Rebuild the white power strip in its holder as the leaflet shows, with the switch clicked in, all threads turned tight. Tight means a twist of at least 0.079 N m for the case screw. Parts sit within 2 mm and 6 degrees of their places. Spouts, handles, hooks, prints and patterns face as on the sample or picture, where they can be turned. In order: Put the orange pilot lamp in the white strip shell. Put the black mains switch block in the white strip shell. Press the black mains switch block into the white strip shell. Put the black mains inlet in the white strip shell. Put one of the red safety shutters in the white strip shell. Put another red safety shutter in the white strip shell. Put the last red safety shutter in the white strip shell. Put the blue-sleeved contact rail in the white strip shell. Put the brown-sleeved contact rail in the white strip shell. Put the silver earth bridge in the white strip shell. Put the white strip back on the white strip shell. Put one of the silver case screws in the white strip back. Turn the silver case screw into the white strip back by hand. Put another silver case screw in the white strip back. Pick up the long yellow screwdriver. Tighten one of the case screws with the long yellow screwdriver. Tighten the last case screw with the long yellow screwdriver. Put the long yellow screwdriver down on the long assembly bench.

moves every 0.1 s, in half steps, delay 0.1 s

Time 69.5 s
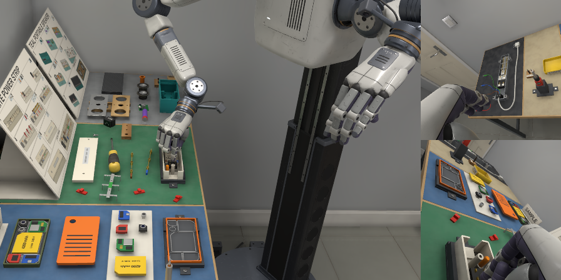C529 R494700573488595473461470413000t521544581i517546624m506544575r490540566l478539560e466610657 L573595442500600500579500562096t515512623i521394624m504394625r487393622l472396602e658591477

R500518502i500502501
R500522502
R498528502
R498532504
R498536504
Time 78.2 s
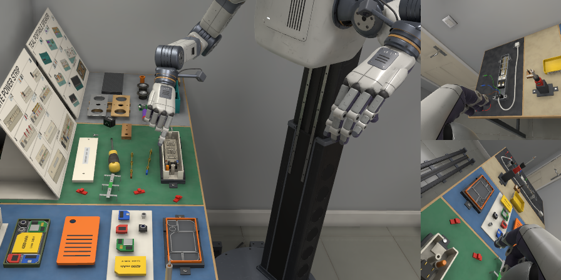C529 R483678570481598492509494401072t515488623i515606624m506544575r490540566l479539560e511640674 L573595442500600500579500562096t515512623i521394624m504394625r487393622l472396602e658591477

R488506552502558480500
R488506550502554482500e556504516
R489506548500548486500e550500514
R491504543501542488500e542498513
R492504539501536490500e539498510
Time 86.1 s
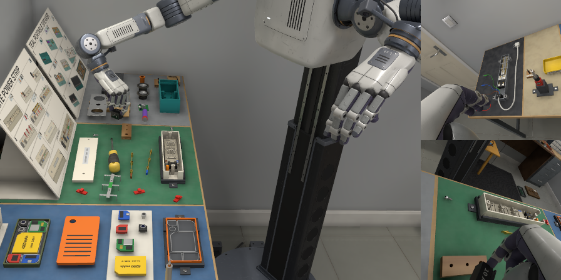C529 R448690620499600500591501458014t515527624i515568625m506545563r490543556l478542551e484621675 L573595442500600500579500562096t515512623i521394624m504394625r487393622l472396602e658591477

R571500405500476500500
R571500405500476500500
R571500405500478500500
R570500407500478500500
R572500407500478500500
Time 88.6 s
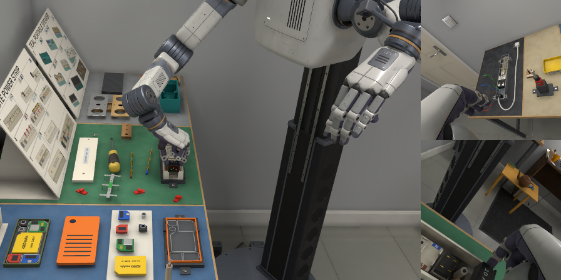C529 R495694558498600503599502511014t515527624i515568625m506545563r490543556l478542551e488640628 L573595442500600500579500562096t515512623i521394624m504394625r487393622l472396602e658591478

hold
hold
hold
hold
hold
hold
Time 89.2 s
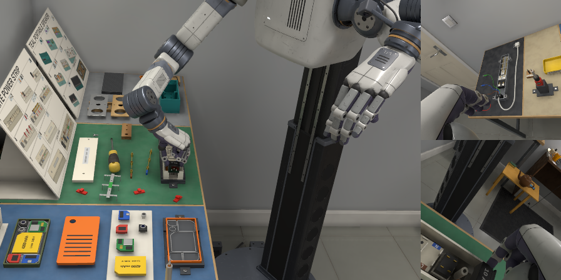C529 R495695558498600503599502511014t515527624i515568625m506545563r490543556l478542551e488640628 L573595442500600500579500562096t515512623i521394624m504394625r487393622l472396602e658591478

R500502500
R498504500
R500508500
R500510500
R500510500
R500510500
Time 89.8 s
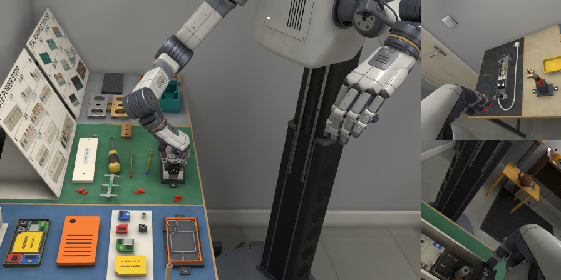C529 R495696558498600503599502511014t515527624i515568625m506545563r490543556l478542551e488640628 L573595442500600500579500562096t515512623i521394624m504394625r487393622l472396602e658591478

R500508500
R500506500
hold
R500502500
hold
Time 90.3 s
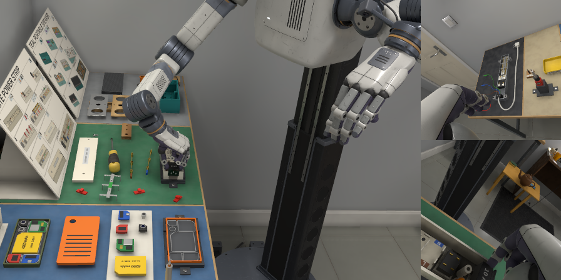C529 R495698558498600503599502511014t515527624i515568625m506545563r490543556l478542551e488641628 L573595442500600500579500562096t515512623i521394624m504394625r487393622l472396602e658591478

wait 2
Rt501511497i502489497
Rt500501500i500499500
Rt500498500i500502500
Rt500496500i500504500
Rt500494500i500505500m500499503r500499502l500499501
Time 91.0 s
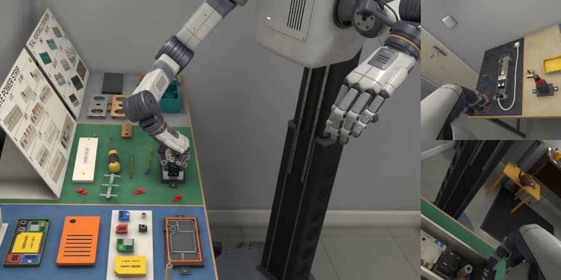C529 R495698558498600503599502511018t515525624i515571625m506545563r490543556l478542551e488641628 L573595442500600500579500562096t515512623i521394624m504394625r487393622l472396602e658591478

Rt500494500i500505500m500500506r500497503l501498505
Ri500503500m500500506r500499505l500499504
Rt500498500i500503500m500500506r500499503l501498504
Rm500499505r500500502l500499504
Ri500503500m500499505r500501504l501499504
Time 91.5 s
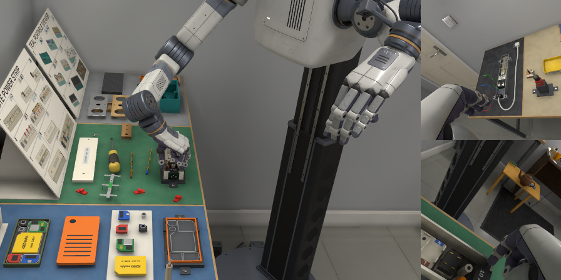C529 R495698558498600503599502511024t514519624i515573625m506544571r490541561l479539556e488641628 L573595442500600500579500562096t515512623i521394624m504394625r487393622l472396602e658591478

R500494500r500500504l500501503
R500480500i500504501l501500502
R500476500i500501500l500500501
R500484500i500499500r500499501
Ri500498500r500499501
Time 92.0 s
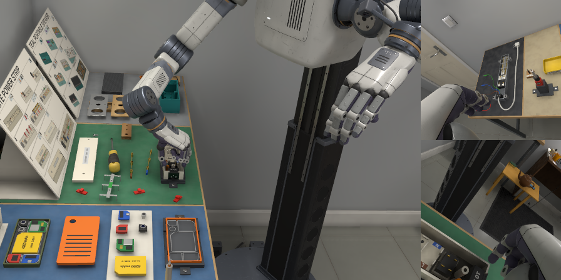C529 R495694558498600502599502511025t514519624i515576625m506543574r490541565l479539559e488640628 L573595442500600500579500562096t515512623i521394624m504394625r487393622l472396602e658591478

hold
Ri500499500r500500501
R500500498t501505500i500495500
R501500492502504500500t501509500i500495500
R500500484506510499500t501504500i500495500
R500500468514520498500t500503500i500495500
R498500450522530499500t500502500i500495500
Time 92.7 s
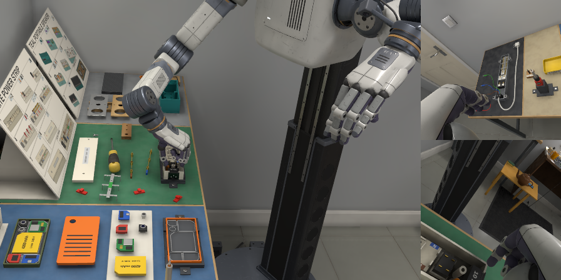C529 R495694556498600505600501506016t515525624i515570625m506543574r490540566l478539559e488640625 L573595442500600500579500562096t515512623i521394624m504394625r487393622l472396602e658591478

R498500432528540497500
R497502422532546496500t500499500i500499500e501482407
R498502418533548492500t500505499i501493498m500500499r500500499e491466404
R497502420533546490500t500502500i500499500m500501500r499500500e487454405
R494500428527542491500t500507499i500492498m500500499r500500499l500500499
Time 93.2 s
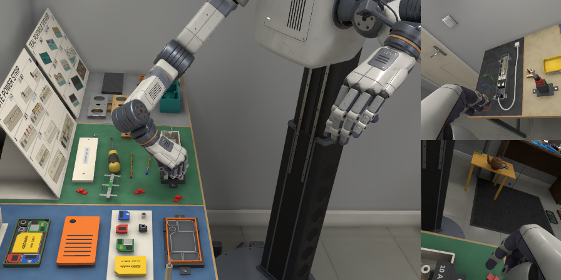C529 R495695542507596527597500476013t515526624i516566625m506543574r490540566l478539559e488637608 L573595442500600500579500562096t515512623i521394624m504394625r487393622l472396602e658591477

R496502444521534491500t501513496i502487496m500500497r500500497l501500497
R498504462513524492500t499498500i499501500m500500501r500500501l501500500
R499508478507514495500t499495502i499507502r500500501
R499506492504508500500t499492503m500500502l500500502
R500504498
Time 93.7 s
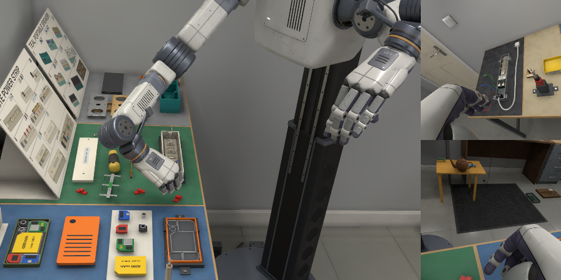C529 R495695530522589539587500451008t515530624i515563625m506544574r490540566l479539559e490629591 L573595442500600500579500562096t515512623i521394624m504394625r487393622l472396602e658591477

hold
hold
R500500500
R509508509500498500500
R523522527
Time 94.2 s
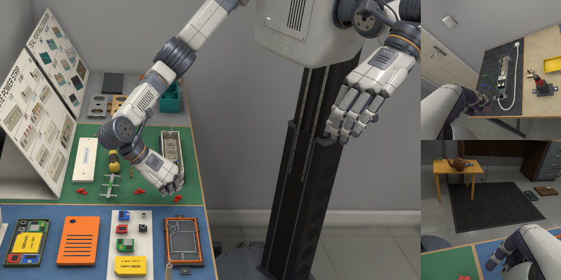C529 R495695530522589539587500451011t515528625i515565625m506543574r490540566l479539560e490629591 L573595442500600500579500562096t515512623i521394624m504394625r487393622l472396602e658591477

R530538535500498500500
R521548526
R511546511
R504538502
R500524498
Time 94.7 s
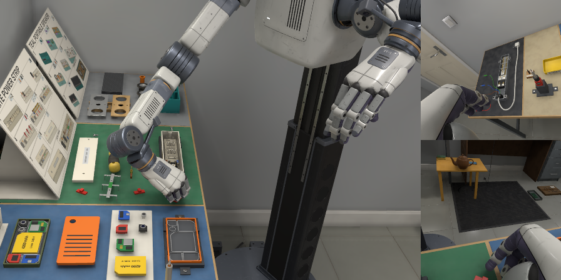C529 R500706535522589540587500451011t515528625i515565625m506543574r490540566l479539560e493634594 L573595442500600500579500562096t515512623i521394624m504394625r487393622l472396602e658591477

R498512498
hold
hold
hold
Rt500507500i500495500
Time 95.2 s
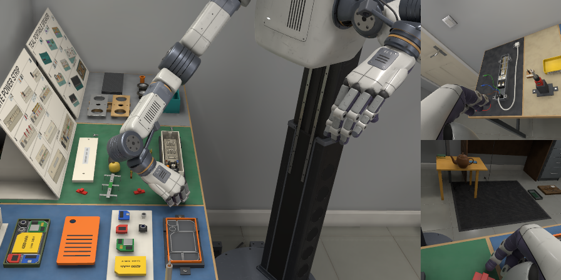C529 R500707535522589540587500452011t515528625i515565625m506543574r490540566l479539560e493634593 L573595442500600500579500562096t515512623i521394624m504394625r487393622l472396602e658591477

hold
Ri500494500
Rt500506500i501494500
Rt500505500i501494500
Rt500503499i500496499
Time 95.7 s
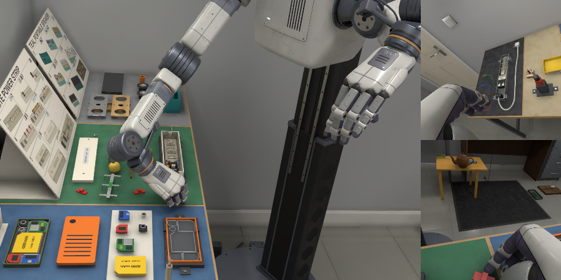C529 R500707535522589540587500452001t515535625i516559626m507543574r490540566l479539560e493634593 L573595442500600500579500562096t515512623i521394624m504394625r487393622l472396602e658591477

Rt501508497i501493497m500500497r500500498l500500498
Rr500500497l501500497
Rt501511497i501491497m500500497
Rm500500497r500500497l501501497
hold
Rt501509497i502490497m500500497r500500497l500500498
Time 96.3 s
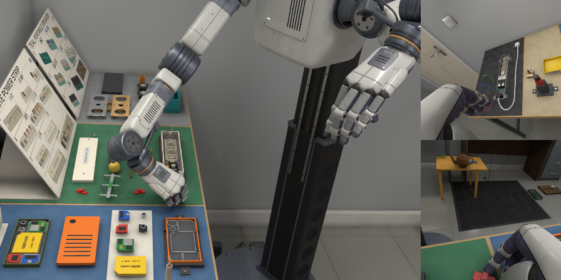C529 R500707535522589540587500452000t515536625i516559626m507544571r490540563l479539556e493634593 L573595442500600500579500562096t515512623i521394624m504394625r487393622l472396602e658591477

Rm500500497r500500497l500500498
hold
Rm500500497r500501498l500501498
hold
hold
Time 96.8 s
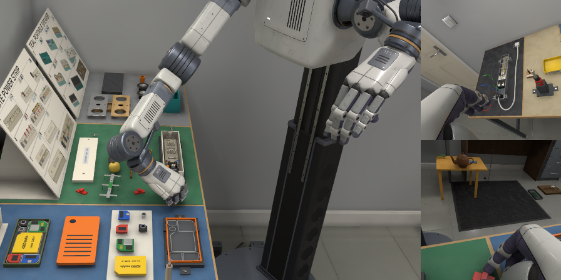C529 R500707535522589540587500452000t515536624i516559626m507544566r490540559l479540553e493634593 L573595442500600500579500562096t515512623i521394624m504394625r487393622l472396602e658591477

R500488500m500501499r499501499l500501499
R500472500
R500448504
R499432512500504498500
R494438533500512498500
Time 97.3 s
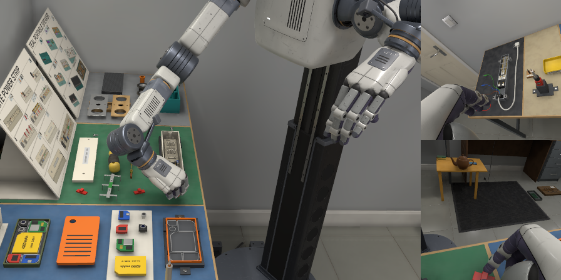C529 R500699535522589539587500451000t515536624i516559626m507545565r490541558l478541552e491635599 L573595442500600500579500562096t515512623i521394624m504394625r487393622l472396602e658591477

R491456559500522498500e476522603
R486480588500534500500e482526637
R480492609500544500500
R478500625500550498500
R479500629500550498500
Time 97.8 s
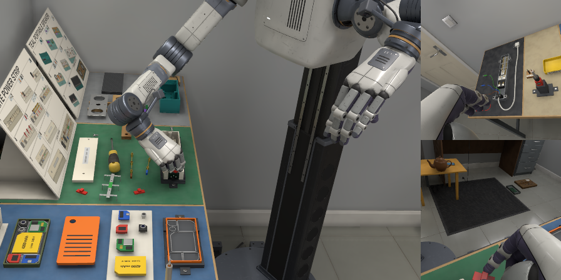C529 R496693556532590531570500428000t515536624i516559626m507545565r490541558l478541552e488640632 L573595442500600500579500562096t515512623i521394624m504394625r487393622l472396602e658591478

R481502629500550498500
R481502627500550498500
R481502627500552498500
R481500627500550500500
R482500623500548500500
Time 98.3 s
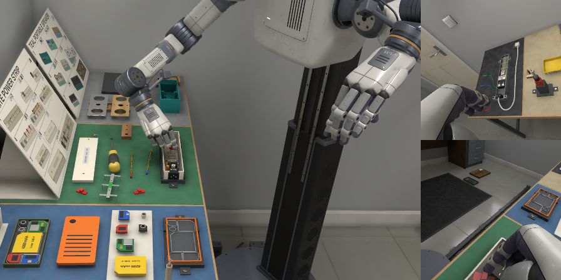C529 R492693586543589514533499406000t515536624i516559626m507545565r490541558l478541552e496633672 L573595442500600500579500562096t515512623i521394624m504394625r487393622l472396602e658591478

R485500613500544500500
R489506592500536498500
R492512567500526500500t502509498i501490497r500501500
R494528537500514500500
R498540516500506500500
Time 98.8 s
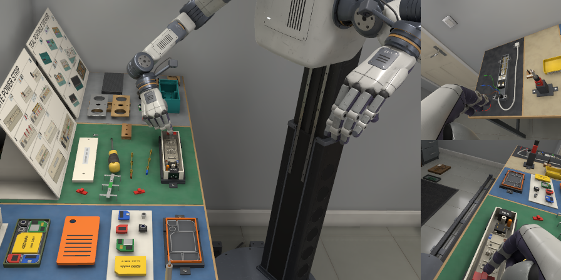C529 R489695606545590502507498400001t515536625i516558626m507545565r490542558l478541552e504621691 L573595442500600500579500562096t515512623i521394624m504394625r487393622l472396602e658591478

R500534502
hold
hold
hold
R500506498504494500500
R500512496508490501500
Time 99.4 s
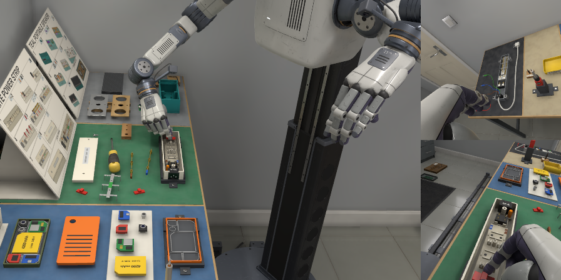C529 R489699606545589501507498400001t516536625i516558626m507545565r490542558l478541552e505624689 L573595442500600500579500562096t515512623i521394624m504394625r487393622l472396602e658591477

R498514496508492501500
R500512498
R500508500
hold
R500502502
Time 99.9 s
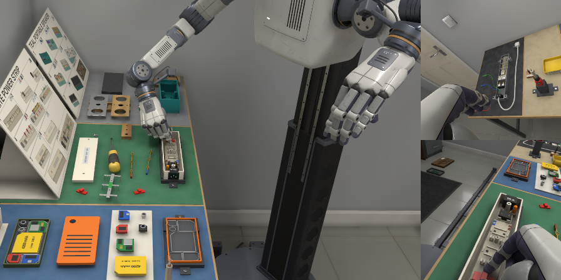C529 R489702606544589507511502401000t516536625i516558626m507545565r490542558l478541552e503626687 L573595442500600500579500562096t515512623i521394624m504394625r487393622l472396602e658591477

hold
hold
Rt500504499i501495499
Rt499500500i500499500
Rt500497500i500502500
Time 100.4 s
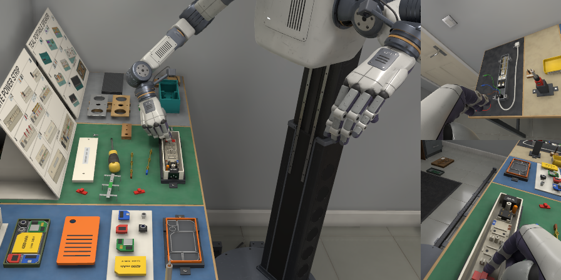C529 R489702606544589507511502401000t516536625i516559626m507545565r490542558l478541552e503626687 L573595442500600500579500562096t515512623i521394624m504394625r487393622l472396602e658591477

Rt500495500i500504500
Rt499491500i499507499m500500502r500500502l500500502
Rm500498504r500500503l501498503
Rt498490500i499508499m500499503r500500504l500499503
Rt497490501i498509501m500498505r500498506
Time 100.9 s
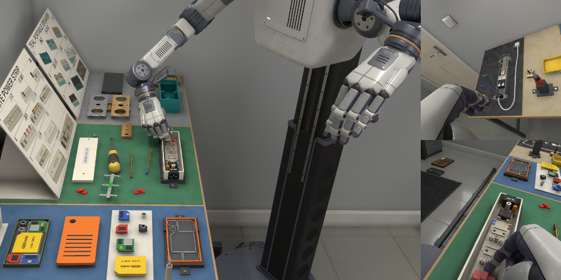C529 R489702606544589507511502401001t517535623i516560624m507544567r490542560l478540554e503625687 L573595442500600500579500562096t515512623i521394624m504394625r487393622l472396602e658591477

Rt497489501r500498504l501498503
Rt497492502i499509502m499500506r500499504l501499504
Rt499499501i500502501m499501502r500500501l501499503
R502500500t499502500i500500501m500501498r500500497l500501499
R502498498i500499500m500500497r500500497l501500497
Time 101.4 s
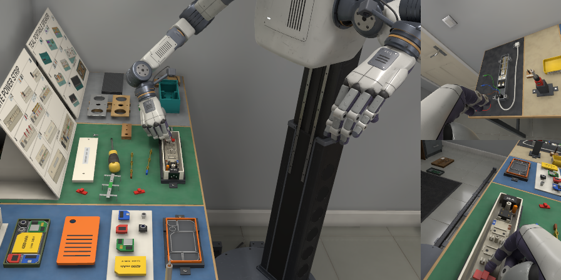C529 R489702606544589507511502401001t517535623i516561624m506543573r490540565l479539558e503625687 L573595442500600500579500562096t515512623i521394624m504394625r487393622l472396602e658591477

R502492498t499502500i500498500m500500497r500500497
R500482498i500499500m500500497r500500497l501501498
R496468500t500500501i500501500
R486464500t500501500i500499500m500501498r500501498l500501499
R470470498
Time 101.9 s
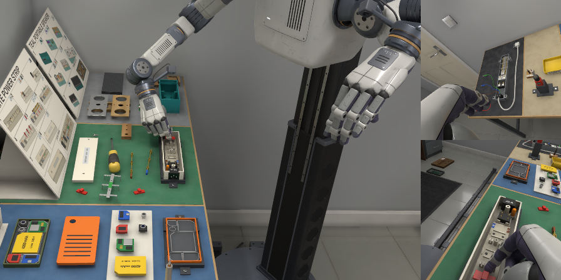C529 R489699606544589507511502401001t516535623i516561624m506543568r490540561l479540555e503624688 L573595442500600500579500562096t515512623i521394624m504394625r487393622l472396602e658591477

R463482496t500501500i499500500m500500501r500501500
Rt500500501r500500501l500500501
Rt500499500i500501500m500500502r500500502l500500502
Rt499500500m500500502
R500500500t499497500m500500502r500500502l500499502
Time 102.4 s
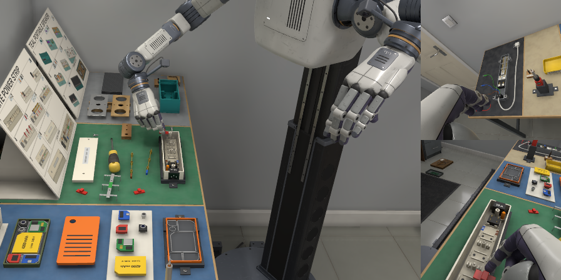C529 R483694605545589507511502401003t516535624i516562625m506544569r490541562l479540556e500623688 L573595442500600500579500562096t515512623i521394624m504394625r487393622l472396602e658591477

Rt500502500i500498500m500500502
Rt500503499i500497500m500500501r500499500l501500500
Rt500504500i500498501m500500504r500499503l500500503
Rt500503501i500498501
Ri500497501r500500503
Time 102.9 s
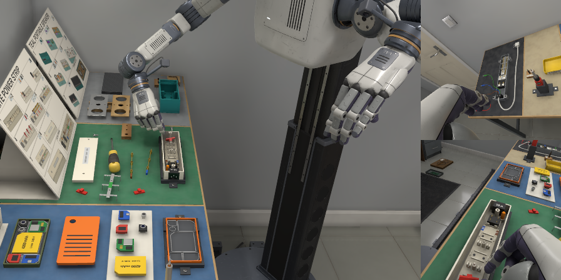C529 R483694605544589507511502401000t515537624i516560625m507543571r490540563l479540557e500623687 L573595442500600500579500562096t515512623i521394624m504394625r487393622l472396602e658591477

Rt500503500i501495500
Rt500505500i501494500
Ri501494500
Rt500502499i500497499
Rt500507497i501492497m500500498r500500498l501500498
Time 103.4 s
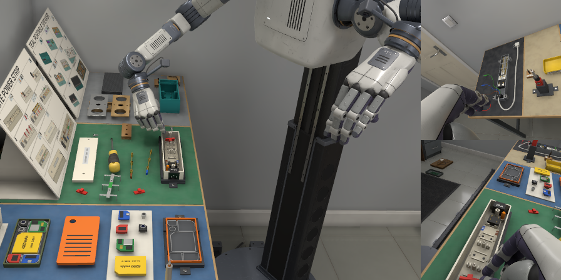C529 R483694605544589507511502401000t515541625i517555626m507543574r490540566l478539560e500623687 L573595442500600500579500562096t515512623i521394624m504394625r487393622l472396602e658591477

Rt500509497i501491497m500500497r500500497l501500497
Rt500506499i501495499m500500497
Rm500500497r500500497l500500497
Rm500500497
Rm500500497r500501498l500501498
